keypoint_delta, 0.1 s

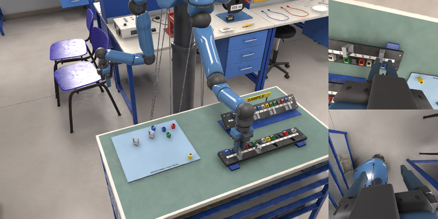R -438 1155 1778, 0 100 0, -52 0 86, 94. L 330 1047 1014, 0 100 0, -93 0 -36, 21. Base. Camera 1148, -2 62 78, 100 3 0

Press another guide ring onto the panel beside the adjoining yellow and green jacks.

R500500500 L465491511480501490523501499 B500500500
